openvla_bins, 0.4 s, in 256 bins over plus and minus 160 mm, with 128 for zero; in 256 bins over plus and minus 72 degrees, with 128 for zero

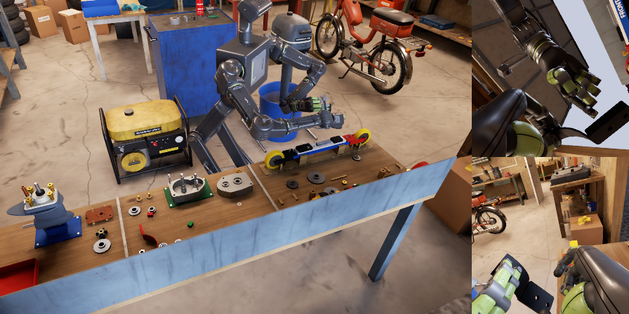R 473 -188 1657, -10 3 99, 99 -9 10, 30, tips 16 16 107, 16 78 108, 6 43 74, -10 40 66, -22 39 60. L 459 -254 1662, 99 -6 -10, 9 -15 98, 0, tips 15 -42 125, 24 -53 126, 7 -54 125, -10 -43 56, -22 -41 51. Base. Camera 1089, 1 -77 -64

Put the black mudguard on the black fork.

126 129 158 134 139 130 79 128 128 128 128 128 128 128 128 128 128 128 128 128 128 128 128 128 128 128 128 128 0 128 128 128 128 128 128 128 128 128 128 128 128 128 128 128 128 128 128
